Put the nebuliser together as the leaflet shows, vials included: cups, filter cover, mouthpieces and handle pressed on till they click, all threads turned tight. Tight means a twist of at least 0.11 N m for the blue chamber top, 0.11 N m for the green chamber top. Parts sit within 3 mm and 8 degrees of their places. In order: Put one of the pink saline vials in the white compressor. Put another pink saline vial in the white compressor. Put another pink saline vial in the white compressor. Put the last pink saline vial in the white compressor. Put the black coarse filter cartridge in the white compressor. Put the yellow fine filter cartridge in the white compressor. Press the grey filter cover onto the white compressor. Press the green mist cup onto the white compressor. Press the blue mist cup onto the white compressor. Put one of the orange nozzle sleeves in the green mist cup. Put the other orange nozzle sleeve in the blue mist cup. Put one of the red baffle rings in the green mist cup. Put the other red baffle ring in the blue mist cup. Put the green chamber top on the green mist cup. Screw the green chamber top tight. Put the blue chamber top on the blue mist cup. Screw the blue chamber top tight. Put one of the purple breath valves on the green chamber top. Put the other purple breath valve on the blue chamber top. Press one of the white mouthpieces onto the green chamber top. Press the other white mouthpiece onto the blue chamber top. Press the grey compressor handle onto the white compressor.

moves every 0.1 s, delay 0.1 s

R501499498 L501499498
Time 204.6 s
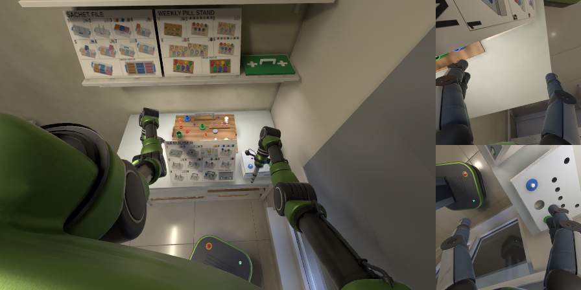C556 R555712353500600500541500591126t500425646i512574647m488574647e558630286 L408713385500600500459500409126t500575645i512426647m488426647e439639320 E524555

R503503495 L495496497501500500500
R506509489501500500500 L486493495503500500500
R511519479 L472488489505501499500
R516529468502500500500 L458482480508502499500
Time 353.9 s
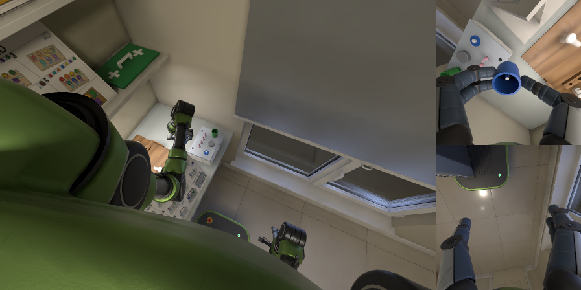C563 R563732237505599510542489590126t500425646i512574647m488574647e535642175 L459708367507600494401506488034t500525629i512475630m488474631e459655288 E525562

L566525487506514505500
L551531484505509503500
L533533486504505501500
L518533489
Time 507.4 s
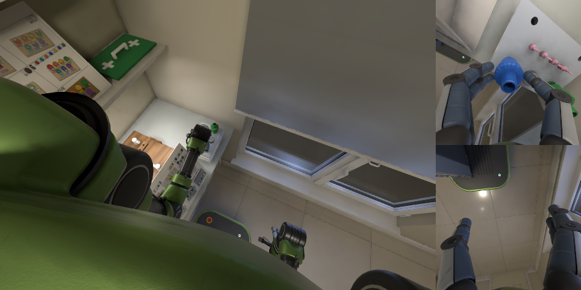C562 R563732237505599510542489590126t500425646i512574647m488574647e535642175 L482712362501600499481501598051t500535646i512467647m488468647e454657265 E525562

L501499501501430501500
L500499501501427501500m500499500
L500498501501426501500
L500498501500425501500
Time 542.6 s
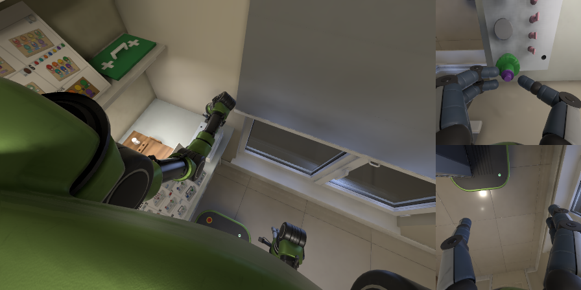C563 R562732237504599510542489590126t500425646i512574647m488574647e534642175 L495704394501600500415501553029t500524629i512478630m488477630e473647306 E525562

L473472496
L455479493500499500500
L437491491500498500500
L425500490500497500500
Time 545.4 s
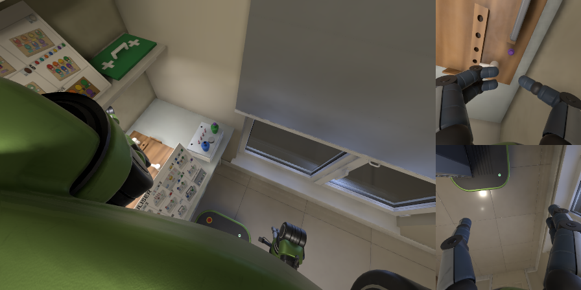C563 R563732237505599510542489590126t500425646i512574647m488574647e535642175 L352712377500600500402500522030t500524629i512478630m488477630e423642307 E525562

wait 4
L502499499
hold
hold
hold
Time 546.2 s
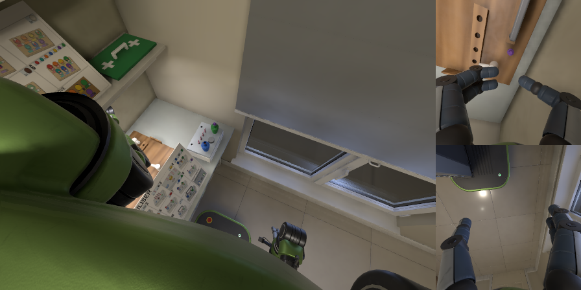C563 R563732237505599510542489590126t500425646i512574647m488574647e535642175 L352712377500600500402500522030t500524629i512478630m488477630e423642307 E525562

L501499499
R501505499e500505500 L501503499e500505500
R501513499e500513500 L501511499e500513500
R501523499e501521500 L501521499e500521500
R500530499e501527501 L501529499e499525501
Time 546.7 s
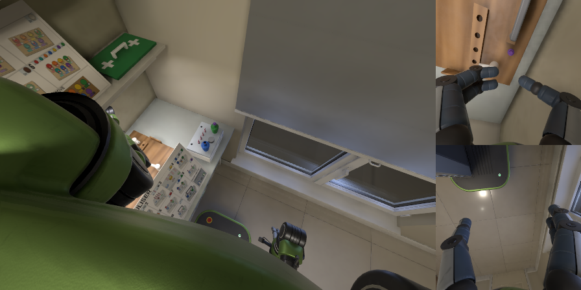C563 R563732237505599510542489590126t500425646i512574647m488574647e535643175 L352712377500600500402500522030t500524629i512478630m488477630e423643307 E525562

R500532499e501529501 L500532499e499527501
R500532499e501529501 L500531499e499528501
R501530499e501529500 L500529499e500528500
R501527499e500528500 L501526499e500529500
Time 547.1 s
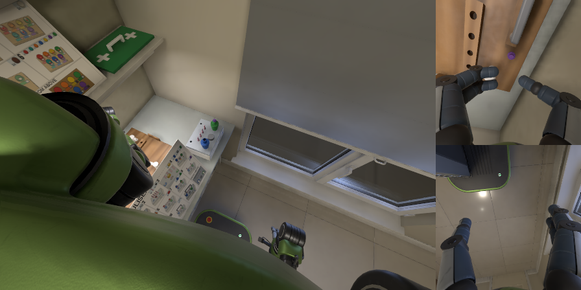C563 R563733237505599510542489590126t500425646i512574647m488574647e535644175 L352714377500600500402500522030t500524629i512478630m488477630e423643307 E525562

R501520499e500526498 L501520499e501528499
R500512499
hold
hold
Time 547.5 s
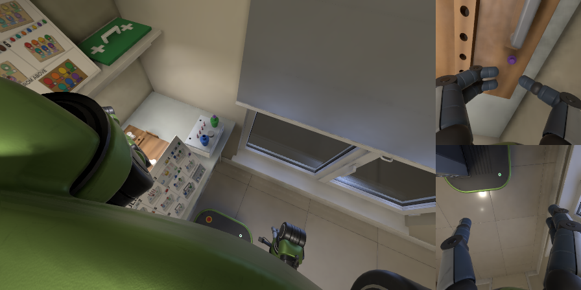C563 R563732237505599510542489590126t500425646i512574647m488574647e535642175 L352712377500600500402500522030t500524629i512478630m488477630e424642307 E525562

hold
hold
R501500500
hold
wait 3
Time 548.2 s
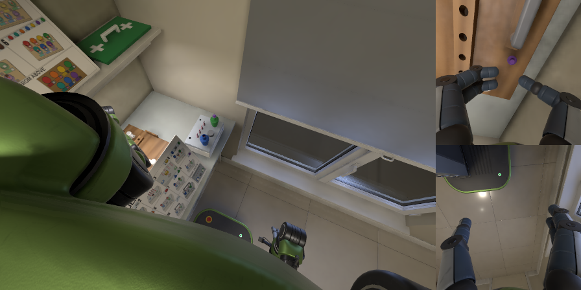C563 R563732237505599510542489590126t500425646i512574647m488574647e535642175 L352712377500600500402500522030t500524629i512478630m488477630e423642307 E525562

L495504497
L491510494
L490518494500501500500
L494525496
L497529498
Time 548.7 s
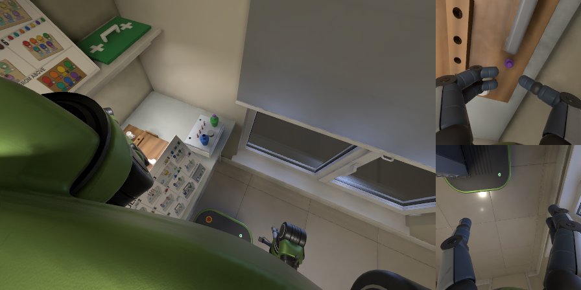C563 R563732237505599510542489590126t500425646i512574647m488574647e535642175 L349716376500600500403500523030t500524629i512478630m488477630e421640308 E525562

L500531499
L501527499
L501521499
L501513499
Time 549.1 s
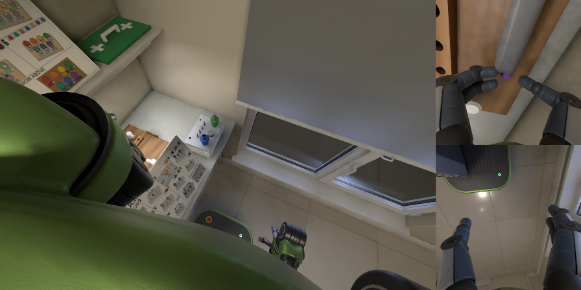C563 R563732237505599510542489590126t500425646i512574647m488574647e535642175 L349726375500600500403500523030t500524629i512478630m488477630e418637311 E525562

hold
hold
Lt500496500i500504500m500504500
Lt500490500i500505500m500510500
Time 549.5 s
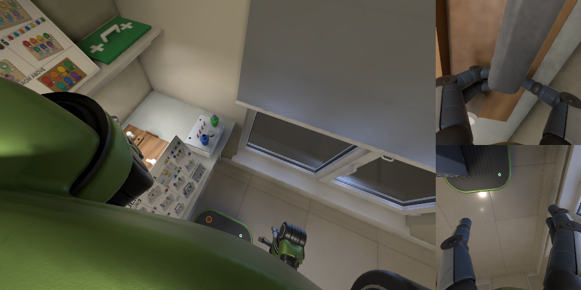C563 R563732237505599510542489590126t500425646i512574647m488574647e535642175 L349728375500600500403500523030t500524629i512478630m488477630e418637312 E525562

hold
Lt500495500i500505500m500505500
Lt500497500i500505500m500503500
Lt500499500i500501500m500501500
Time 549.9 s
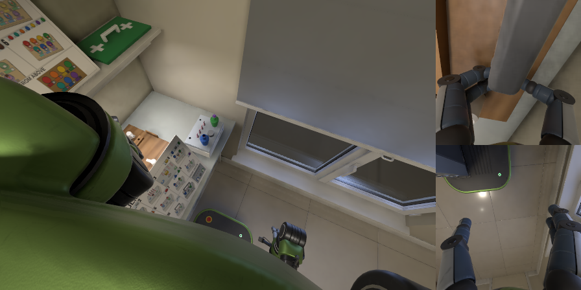C563 R563732237505599510542489590126t500425646i512574647m488574647e535642175 L349728375500600500403500523015t500516629i512483631m488485631e418637312 E525562

Lt500497499i500500499m500502499
Lt500497498i500501499m500502499
Lt500496498i500502499m500503499
hold
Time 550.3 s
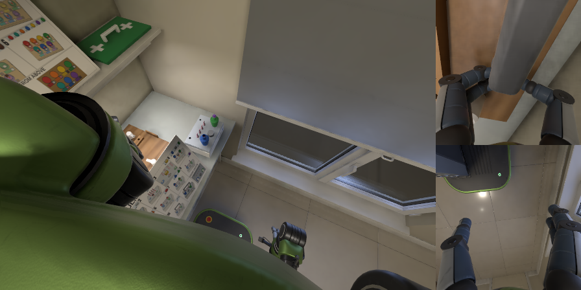C563 R563732237505599510542489590126t500425646i512574647m488574647e535642175 L349728375500600500403500523014t500515629i512483631m488485630e418637312 E525562

hold
hold
L500491499
L501481500499499501500
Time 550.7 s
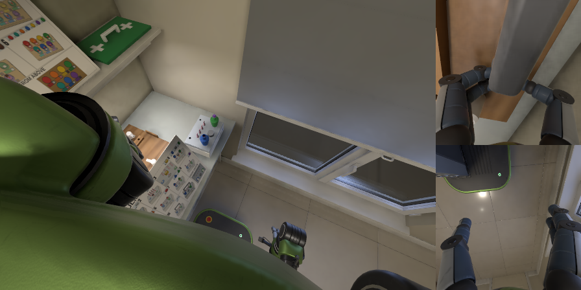C563 R563732237505599510542489590126t500425646i512574647m488574647e535642175 L349728375500600500403500523013t500514629i512483631m488486631e418637312 E525562

L506464505495496502500
L515450510490490504500
L528442515486482508500
L540441519484474511500
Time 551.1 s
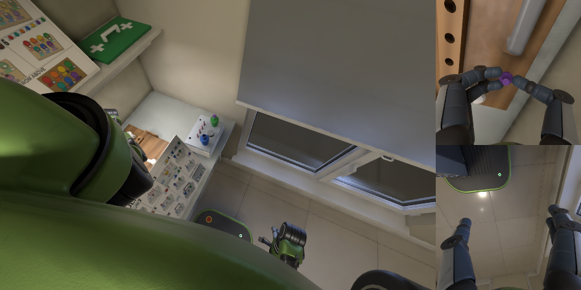C563 R563732237505599510542489590126t500425646i512574647m488574647e535642175 L353715378497600492401498514013t500514629i512483631m488486631e422638313 E525562

L551444521486467513500
L560449522491463514500
L566459526500462513500
L569468531508462511500
